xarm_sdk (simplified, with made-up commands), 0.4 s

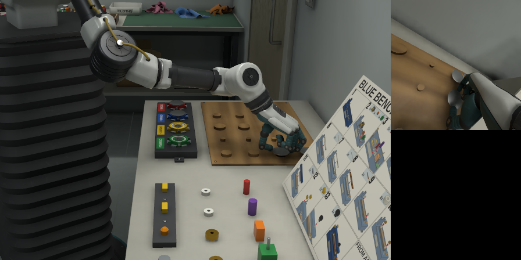R 396 -621 5, 0 0 -100, 72 -69 0, 24, tips 17 19 107, 16 73 108, 6 43 72, -9 41 64, -21 39 58. Base. Camera -411 -1452 551, 50 77 -39, 84 -54 2
arm.set_servo_cartesian([396.1, -621.4, 5.0, 179.8, 0.2, 46.4])
arm.set_gripper_position(215)
arm.move_thumb(16.7, 19.2, 106.8)
arm.move_index(16.5, 73.3, 107.6)
arm.move_middle(6.1, 43.5, 71.6)
arm.move_ring(-9.5, 40.7, 63.6)
arm.move_little(-21.2, 39.1, 57.8)
base.move(0.0, 0.0, 0.0)

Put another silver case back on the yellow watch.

arm.set_servo_cartesian([394.7, -618.8, 16.9, 179.8, 0.1, 46.7])
arm.set_gripper_position(187)
arm.move_thumb(16.5, 20.7, 106.0)
arm.move_index(16.6, 71.2, 107.3)
arm.move_middle(6.1, 43.5, 68.8)
arm.move_ring(-10.3, 41.1, 61.0)
arm.move_little(-21.3, 40.1, 55.5)
base.move(0.0, -0.1, 0.0)
